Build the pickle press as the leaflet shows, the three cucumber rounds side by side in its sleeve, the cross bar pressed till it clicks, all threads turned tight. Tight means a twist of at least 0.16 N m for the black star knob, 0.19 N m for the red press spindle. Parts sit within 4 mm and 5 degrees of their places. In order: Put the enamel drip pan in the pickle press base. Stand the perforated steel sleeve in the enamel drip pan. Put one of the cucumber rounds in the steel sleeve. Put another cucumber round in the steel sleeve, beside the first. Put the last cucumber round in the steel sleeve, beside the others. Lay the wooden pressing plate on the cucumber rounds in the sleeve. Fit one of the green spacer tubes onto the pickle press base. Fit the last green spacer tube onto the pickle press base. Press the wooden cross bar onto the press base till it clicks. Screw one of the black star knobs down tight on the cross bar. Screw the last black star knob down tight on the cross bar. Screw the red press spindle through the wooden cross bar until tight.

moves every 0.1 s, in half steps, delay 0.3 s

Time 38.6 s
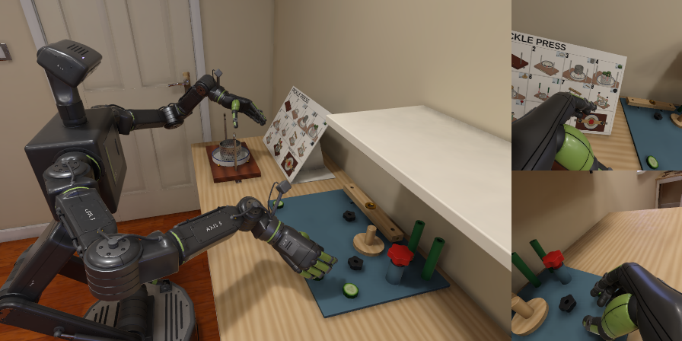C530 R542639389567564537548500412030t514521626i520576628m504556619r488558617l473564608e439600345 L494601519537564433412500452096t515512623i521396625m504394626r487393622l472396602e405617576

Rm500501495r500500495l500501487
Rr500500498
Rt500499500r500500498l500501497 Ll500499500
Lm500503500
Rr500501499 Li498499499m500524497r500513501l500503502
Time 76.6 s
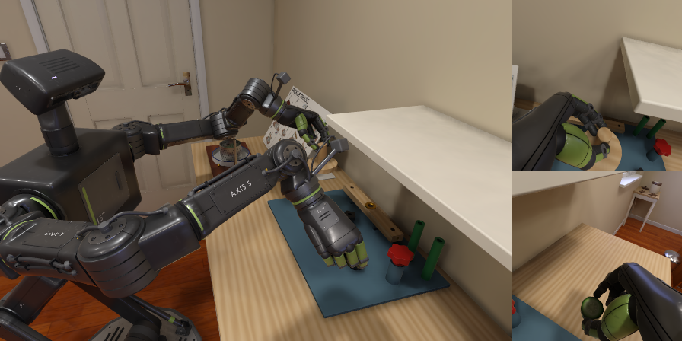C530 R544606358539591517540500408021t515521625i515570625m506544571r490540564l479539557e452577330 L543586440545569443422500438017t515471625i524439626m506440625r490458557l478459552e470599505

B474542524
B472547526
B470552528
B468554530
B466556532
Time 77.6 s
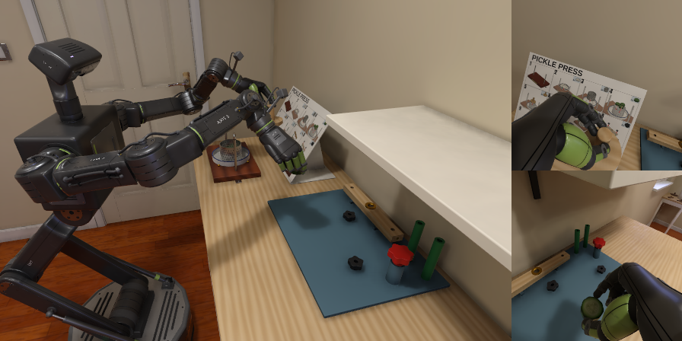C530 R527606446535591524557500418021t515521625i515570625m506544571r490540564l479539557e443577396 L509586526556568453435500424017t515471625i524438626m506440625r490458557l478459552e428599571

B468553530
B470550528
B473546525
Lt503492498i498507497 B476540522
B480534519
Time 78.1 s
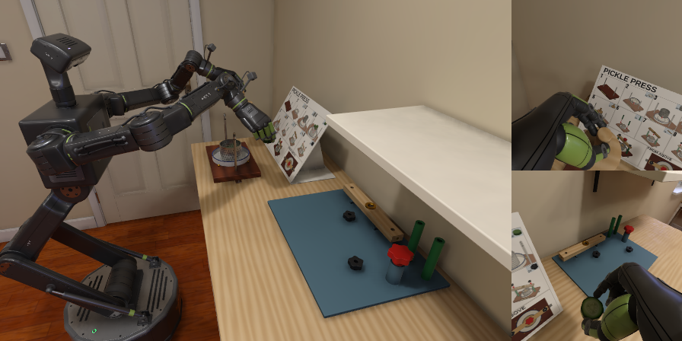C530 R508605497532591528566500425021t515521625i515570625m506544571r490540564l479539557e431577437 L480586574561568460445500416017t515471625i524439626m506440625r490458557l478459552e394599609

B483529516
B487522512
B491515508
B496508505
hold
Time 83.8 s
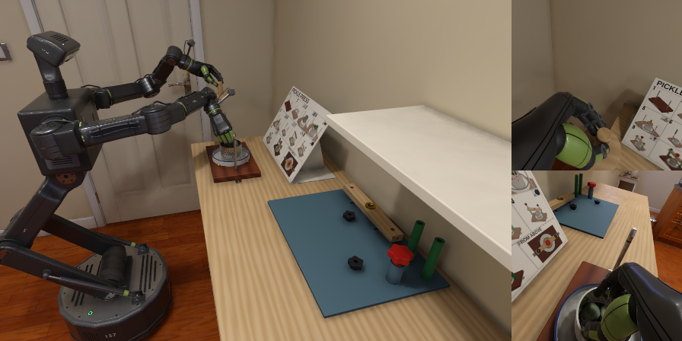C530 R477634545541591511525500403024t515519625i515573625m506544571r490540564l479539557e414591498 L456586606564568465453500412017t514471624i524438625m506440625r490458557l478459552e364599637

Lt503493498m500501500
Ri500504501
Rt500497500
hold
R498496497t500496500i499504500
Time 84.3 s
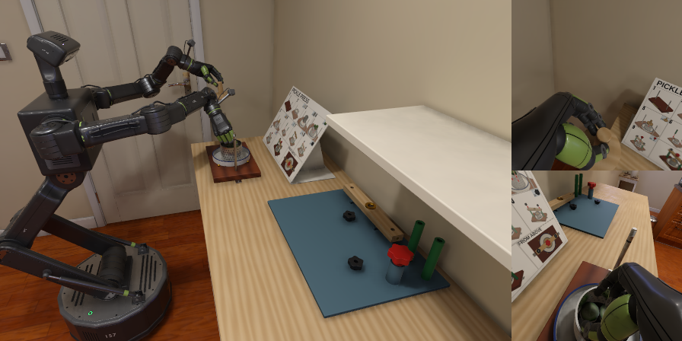C530 R477634545541591511525500403026t515518625i515574625m506544571r490540564l479539557e414591498 L456586606564568465453500412017t514471624i524438625m506440625r490458557l478459552e364599637

R498480497
R497458495502500499500
R489450481504494495500i500502500
R475454461506486491500t500502500i500498500m500500501r500500501l500500501
R469458446506482488500t500504500m500500502r500500502e522472395
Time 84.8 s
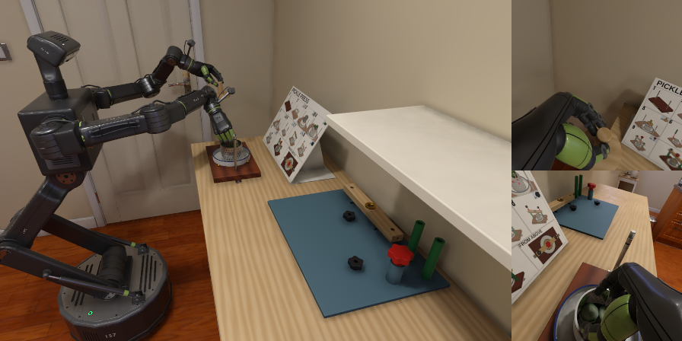C530 R477631545541591511525500403030t515515624i515577625m506544571r490540564l479539557e414590498 L456586606564568465453500412017t515471624i524438625m506440625r490458557l478459552e364599637

R463462433510478486500l500500502
R460472433510476486500m500500502
R471484455506484491500
R487492485502494496500
hold
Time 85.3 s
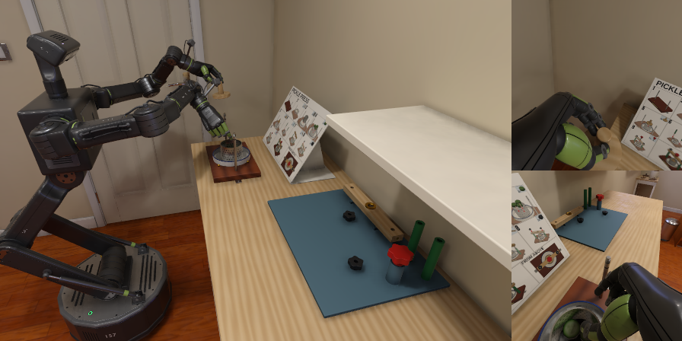C530 R470620533547585524540503409027t515518625i515576625m506543573r490540565l479539559e418583475 L456586606564568465453500412017t515471624i524438625m506440625r490458557l478459552e364599637

hold
hold
hold
R498500497
hold
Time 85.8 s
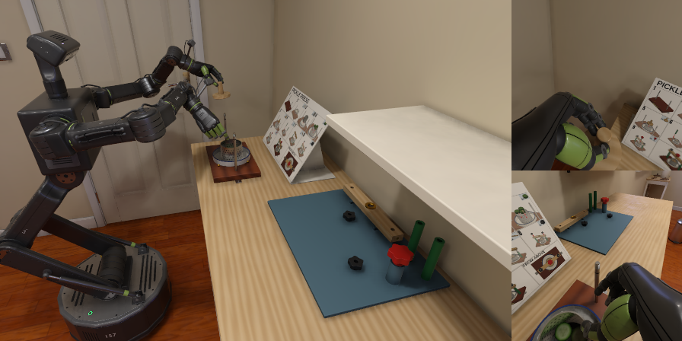C530 R468619530549583527545503411027t515518625i515576625m506543574r490540566l479539559e418583465 L456586606564568465453500412017t515471624i524438625m506440625r490458557l478459552e364599637

hold
hold
R500506507496502505500t500505500i501495500
R504516519494506512500
R506526530490508517500i500495500
R506530537488508521500t500504500i500495500
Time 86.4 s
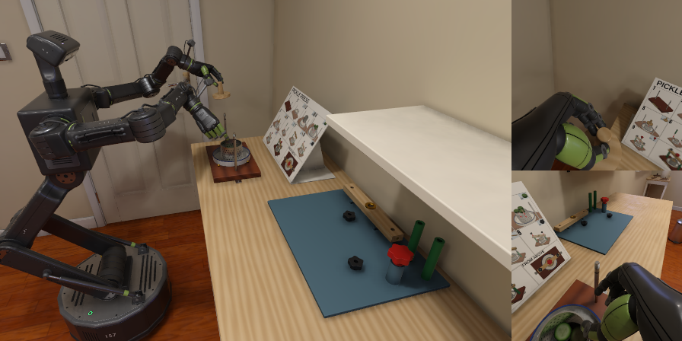C530 R468619530549583527545503411027t515518625i515576625m506543574r490540566l479539559e418583465 L456586606564568465453500412017t515471624i524438625m506440625r490458557l478459552e364599637

R509534540488510521500t500504500i500495500
R507532539488510521500t500504500i500495500
R503526529490508517500t500505500i500495500
R503518518494506512500t500505500i500495500
R502508506t499505500i500495500
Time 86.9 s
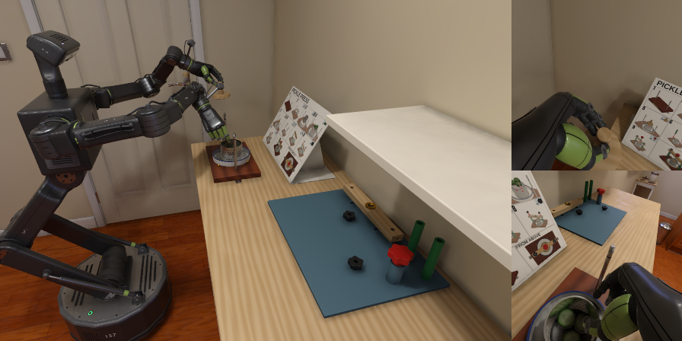C530 R470627538536592515538501407016t515524625i515568625m506543574r490540566l479539559e418586482 L456586606564568465453500412017t515471624i524438625m506440625r490458557l478459552e364599637

R500500500t499505500i500495500
R498498497500500500500t499505500i500495500
Rt500505500i500494500
Rt501505500i501494500
Rt501505500i501494500
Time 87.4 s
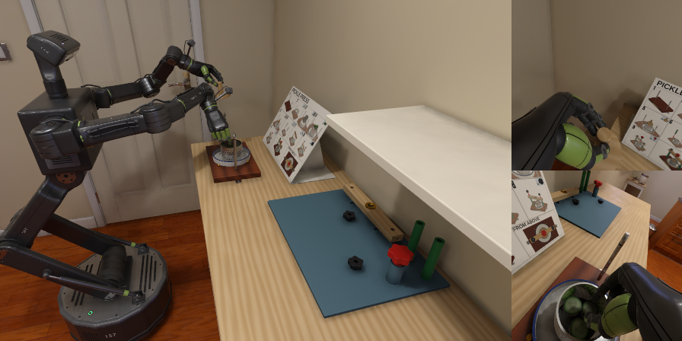C530 R471631543528596508533499406006t515531625i516561626m506543574r490540566l479539559e415588494 L456586606564568465453500412017t515471624i524438625m506440625r490458557l478459552e364599637

Rt500505500i501494500
Rt500505500
R504506499t500503499i501495499 Lt503492498
R512524504t500509497i501492497m500500499r500500499l500500499
R516538506t500506498i500495498m500500497r500500497l500500497
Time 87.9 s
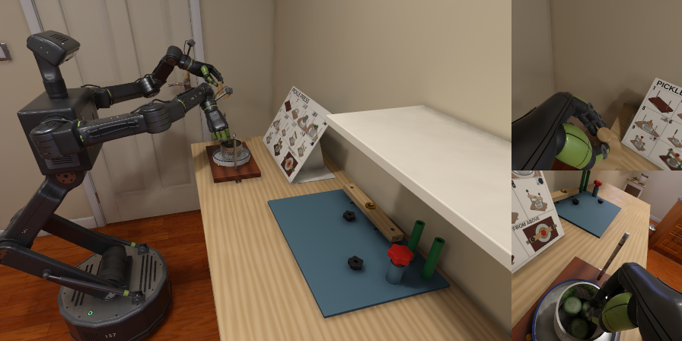C530 R471632543527596508533499406000t515539625i517553626m506543574r490540566l479539559e415588494 L456586606564568465453500412017t515471624i524438625m506440625r490458557l478459552e364599637

R517542507
R515534504m500500497r500500497
R511526502m500500497r500501498l501501498
R507516500
Rt500504498r500501499
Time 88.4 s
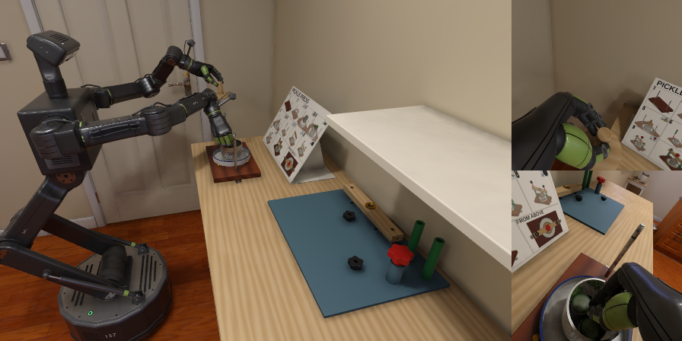C530 R474639545527596508533499406000t515540625i517551625m506544572r490540563l478539557e414592498 L456586606564568465453500412017t516471624i524438625m506440625r490458557l478459552e364599637

R503516500
Ri501496498
Ri501496499
R500506500500498497500
R498490497497494500500e501486492
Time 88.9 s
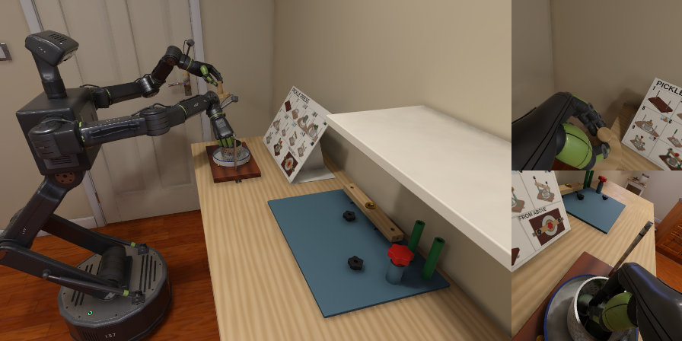C530 R476640545526596507533498406000t515540624i517551625m506544569r491541561l479540555e412594502 L456586606564568465453500412017t516471624i524438625m506440625r490458557l478459552e364599637

R498480497493488497500
R497480495492484496500
R495488496491482494500t501504499
R498492497489482495500
R498494497489482495500
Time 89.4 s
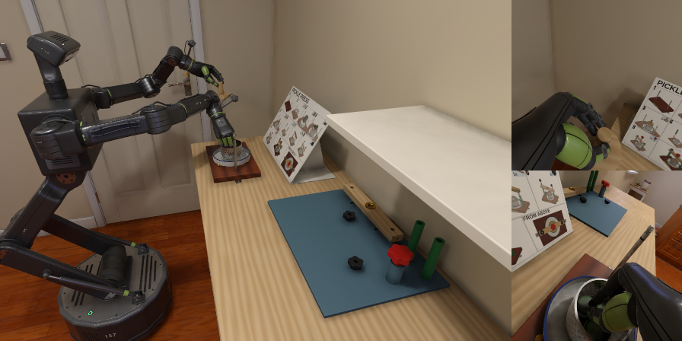C530 R476639545525597505538494408000t515540624i517551626m506544569r491541561l479540555e413592501 L457587606564568465453500412017t516471624i524438625m506440625r490458557l478459552e364599637

R500494497489482495500t500504499e505506489
R500494497489482498500
R498494497489482498500
R498494497489482495500i501497499
R498498497489484495500
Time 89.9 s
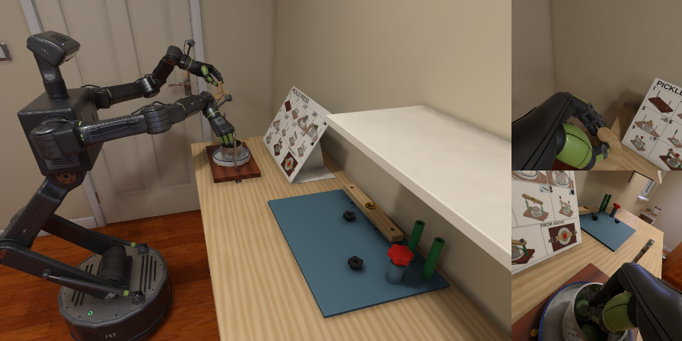C530 R476637544529596500553484417000t515540624i517551626m506544569r491541561l479540555e414591497 L456586606564568465453500412017t516471624i524438625m506440625r490458557l478459552e364599637

R499498498491486497500
R499500498493488497500
R499500496493488497500
R499500496493486497500t500503499 Lt501492498
R498500497492486499500
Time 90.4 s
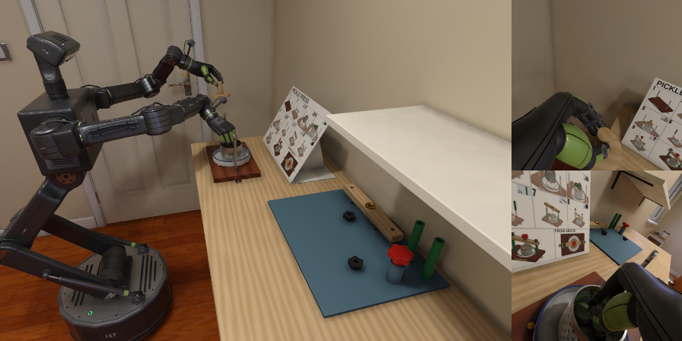C530 R476637544532594494564474428000t515540624i518551626m506544569r491541561l479540555e415590494 L456586606564568465453500412017t516471624i524438625m506440625r490458557l478459552e364599637

R498500497491488497500
R498500497492488496500
R498502497493486497500
R499502498493486497500
R499500498492488499500
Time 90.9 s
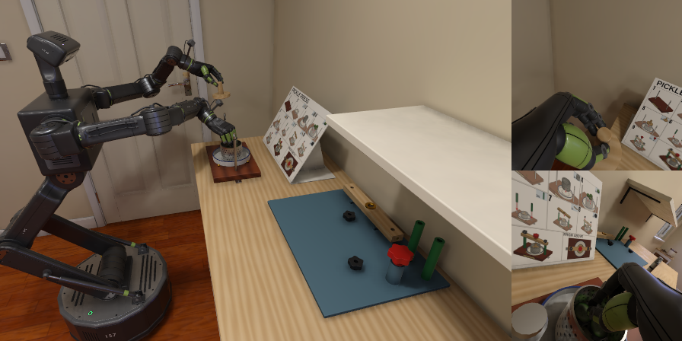C530 R476638544535593491572467439000t515540624i518551626m506544569r491541561l479540555e416590491 L456586606564568465453500412017t515471624i524438625m506440625r490458557l478459552e364599637

R498500497492488499500
R498500497492488496500
R498500497492486496500
R498502497493486497500
R498502497493488497500
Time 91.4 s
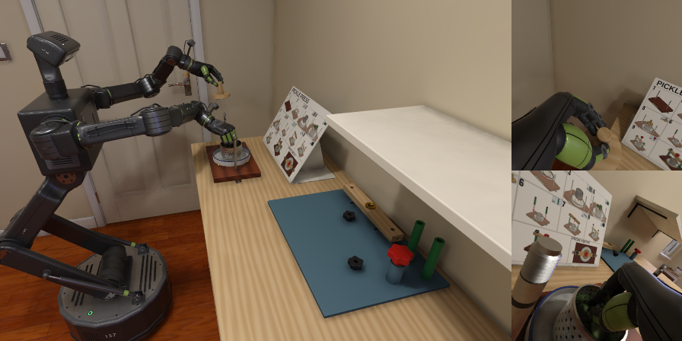C530 R476639544538592489578461451000t515540624i518551626m506544569r491541561l479540555e417589488 L456586606564568465453500412017t515471624i524438625m506440625r490458557l478459552e364599637

R499500496493488497500
R500498497494492499500
R499500498497496500500
hold
hold
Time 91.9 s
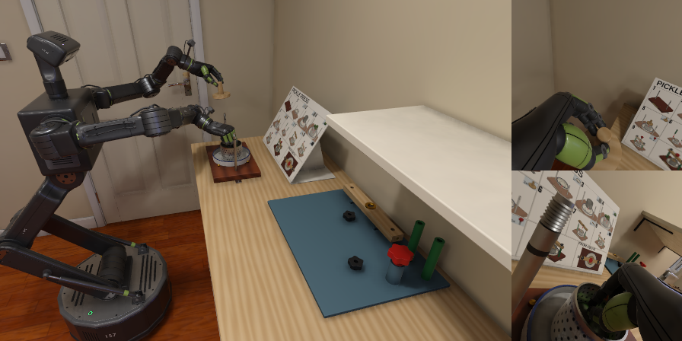C530 R476639543543589487582456464000t515540624i518551626m506544569r491541561l479540555e417588485 L456586606564568465453500412017t515471624i524438625m506440625r490458557l478459552e364599637

hold
R502504496
R505510497
R505510497
R502506496
R502504496
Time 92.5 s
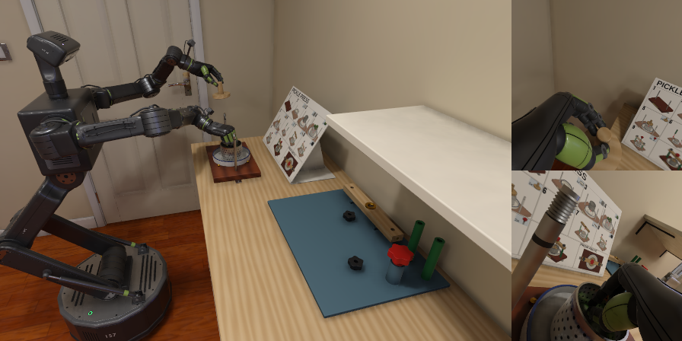C530 R477640543543589487583455466000t515540624i518551626m506544569r491541561l479540555e417589485 L456586606564568465453500412017t515471624i524438625m506440625r490458557l478459552e364599637

R502502496
Rt500502499
hold
hold
R499500498503500500500t500504498i500495498
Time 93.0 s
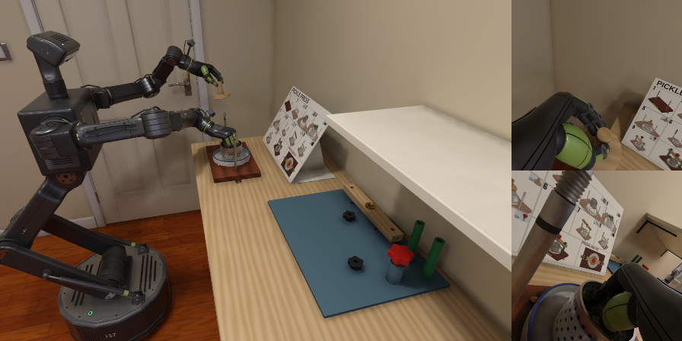C530 R478642543543589487583455466000t515541624i518552626m506544569r491541561l479540555e418590485 L456586606564568465453500412017t515471624i524438625m506440625r490458557l478459552e364599637

R497500500507500503500t501509496i502489496m500500499r499500499l500500499
R497500500508500504500i501490496m500500497r499500497l500500498
R498498501508500504500t500501499i500498499
R498498501508500504500m500501498r500501498
R497498500508500504500m500501500r500501500
R497498500508500504500m500500501r500501501l500500501
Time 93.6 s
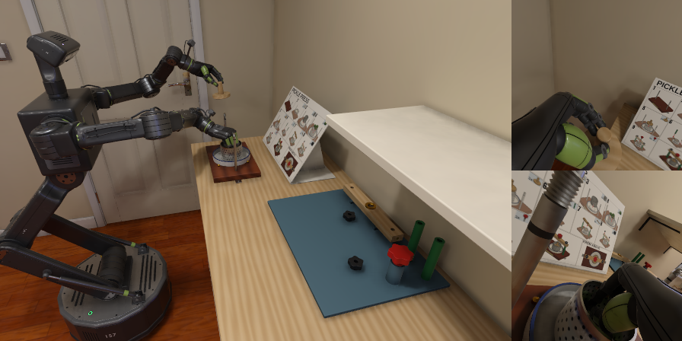C530 R478642544541590490583458465000t515542623i519551625m506544568r490541560l479540554e418591484 L456586606564568465453500412017t515471624i524438625m506440625r490458557l478459552e364599637

R497498500508498504500m500500502r500500502
R497498500507498503500t500496501i499502501m500499508r500499508l500499506
R499498498504500502500t500497501
R499498498i500501500r500499505
R498498497 Lt503493499
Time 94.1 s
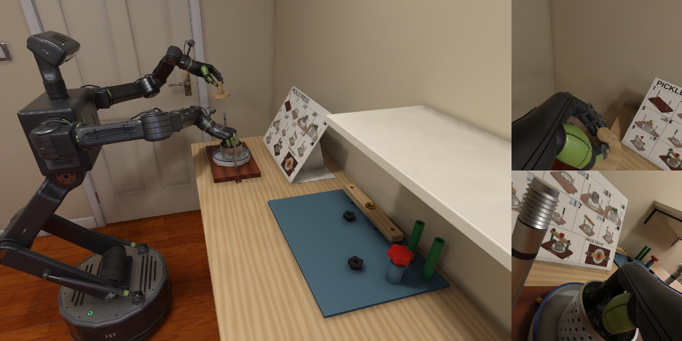C530 R477643545538593497585464462000t514540623i518552625m506544567r490542559l478540554e418591482 L456586606564568465453500412017t515471624i524438625m506440625r490458557l478459552e364599637

R495488496t500499501i500499500e499490498
R489474495t501500501e499480498
R477458494t501500500i500497499l501500500e499474491
R468448493t501507498i501490497m500500498r500500498l501500499e498468490
R467450494t501512495i502486494m500500497r500500497l501500497e496470488
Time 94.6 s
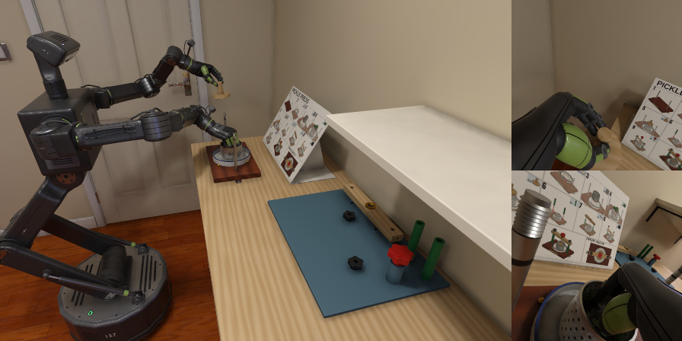C530 R477642545537593498586466462000t514538623i517553626m506543574r490540566l478539559e418590482 L456586606564568465453500412018t516472625i524439625m506440625r490458557l478459552e364599637

R472456495t501513495i502486494m500500497r500500497
R484458487503500500500t501505498i501495498m500500497r500500497l501500497
R491458477507498500500t501504500i501500500m500500497r500500497l500500498
R490452454517496500500t501503499m500500497r500500497l500500498
R482448429526494502500m500500497r500501498l500501499
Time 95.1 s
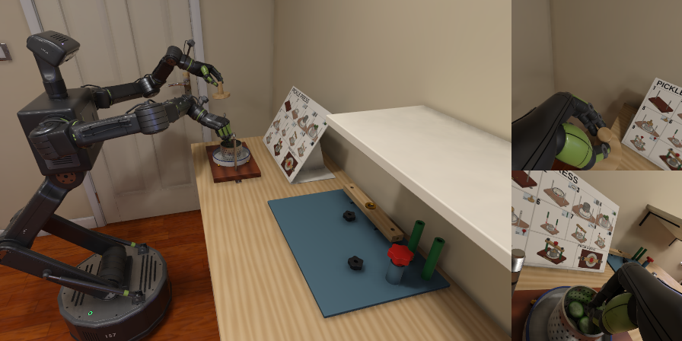C530 R470630544537593498586465462000t514539623i517548624m506543571r490540563l479539557e418582479 L456586606564568465453500412018t516472625i524438625m506440625r490458557l478459552e364599637

R480446416530494501500m500501499e485486374
R480450419529494499500 Lt501492498
R487468450517496500500m500500501r500501500
hold
R500498503
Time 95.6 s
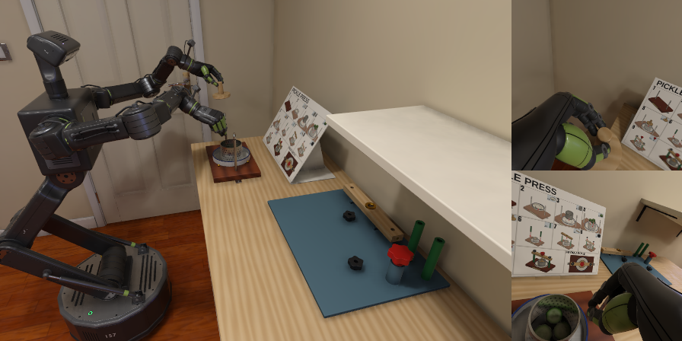C530 R466617530536592516587473460000t515539623i518551625m506544567r490540560l479540554e416578456 L456586606564568465453500412018t516472625i524438625m506440625r490458557l478459552e364599637

hold
hold
hold
R476500497496498508500
R457504498491496516500i500497499
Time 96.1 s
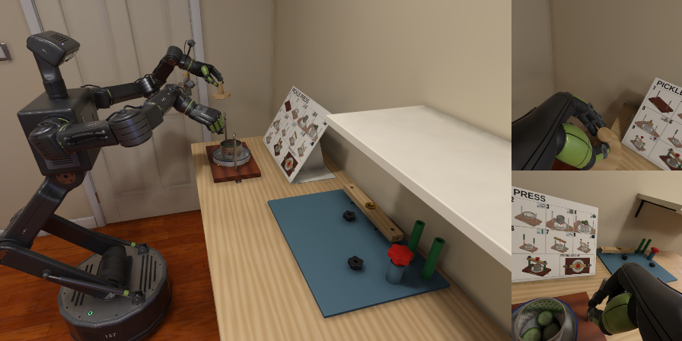C530 R465614525535591524588476459000t515539623i518551625m506544568r490541560l479540554e414578447 L457586606564568465453500412017t515471625i524438625m506440625r490458557l478459552e364599637

R446504503485494520500
R444506507479492527500
R453508513479492529500e504482534
R469510515480492531500e504484541
R481510518478492532500
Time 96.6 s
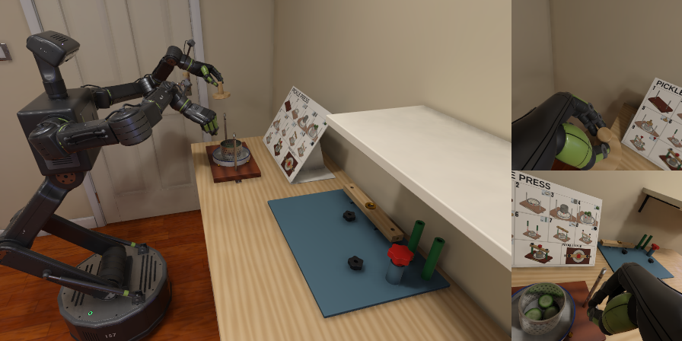C530 R457615524526595518591483463000t515539623i518551625m506544568r490541560l479540554e414576448 L456586606564568465453500412017t515471625i524438625m506440625r490458557l478459552e364599637

R492510520478492532500
R498508521480492531500
R500510522479492529500
R512512524479492529500e500494570
R524512527481492528500e494490579
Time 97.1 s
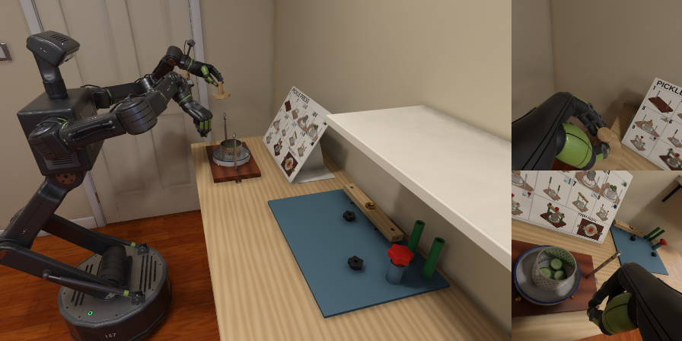C530 R449618528496600499596503471000t515539623i518551625m506544568r490541560l479540554e415573460 L456586606564568465453500412017t515471625i524438625m506440625r490458557l478459552e364599637

R537510528481494525500e492502591
R545510530484494523500
R546510524487494519500
R541508517489496515500
R526504509494498509500
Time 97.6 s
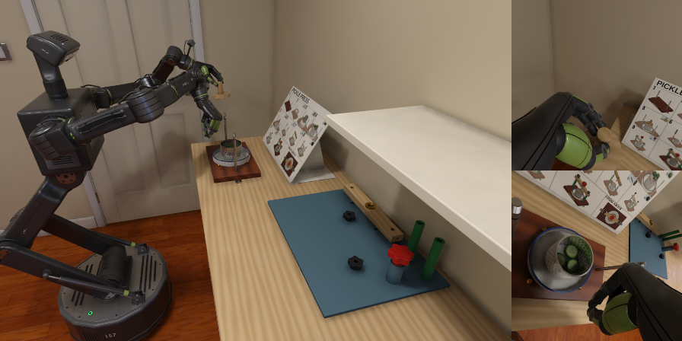C530 R453621535470593478594525475000t515539623i518551625m506544568r490541560l479540554e415572480 L456586606564568465453500412017t515471625i524438625m506440625r490458557l478459552e364599637

R508500501
R501498494
hold
hold
hold
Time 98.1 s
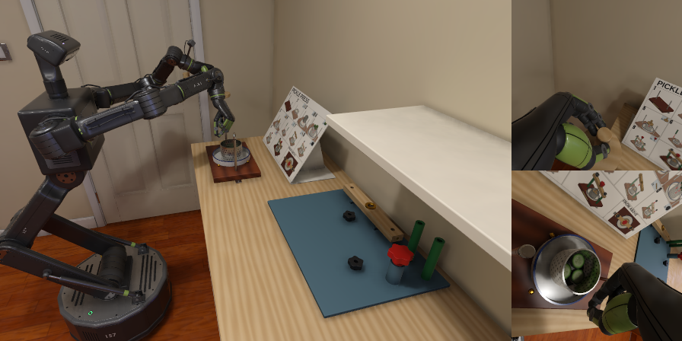C530 R461623540459586469590535475000t515539623i518551625m506544568r490541560l479540554e411578501 L456586606564568465453500412017t515471625i524438625m506440625r490458557l478459552e364599637

Rt501504499i500500499
Rt514506499i498516503m500499508r500500502
Rt536521490i499549500m498507534r499498519l501497505
Rt545534477i505575485m497549556r496521552l498503531
Rt534545463i507574469m497603530r492573554l489537549
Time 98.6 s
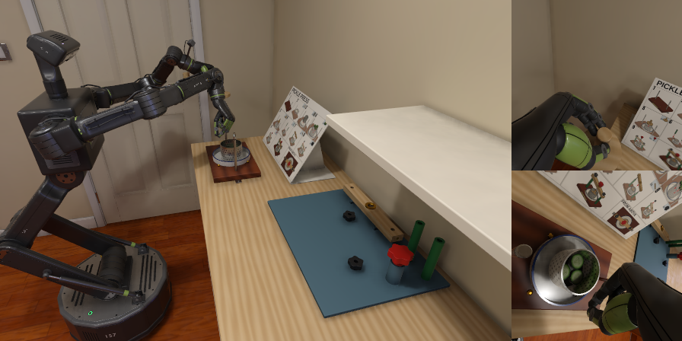C530 R462623540459586469591534475000t515539623i518551625m506544568r490541560l479540554e411578500 L456586606564568465453500412017t515471625i524438625m506440625r490458557l478459552e364599637

Rt507546459i509546472m496597503r493604517l483582526
Rt494532471i507519483m503559481r495584486l485575504
Rt496515484i504505495m502514491l488543486
Rt498503499i502496504m502491506r500507494
Rt498493509i502489511m501446519r502469518l500491506
